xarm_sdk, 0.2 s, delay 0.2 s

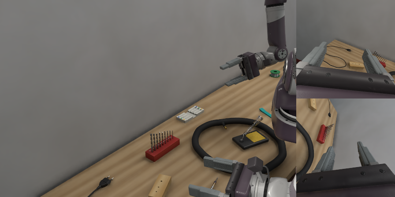R 371 -180 277, 67 70 -25, 31 5 95, 60. L 246 367 252, 100 5 -7, 5 -100 7, 94. Camera 13 945 796, 48 -75 -46, -86 -51 -7
right.set_servo_cartesian([370.5, -179.6, 277.5, 104.9, -10.7, 133.7])
right.set_gripper_position(543)
left.set_servo_cartesian([245.9, 367.0, 251.7, 136.2, -84.4, 46.6])
left.set_gripper_position(850)

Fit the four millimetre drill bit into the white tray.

right.set_servo_cartesian([394.1, -156.9, 262.5, 110.5, 21.6, 153.0])
left.set_servo_cartesian([245.8, 366.9, 251.7, 136.0, -84.5, 46.8])
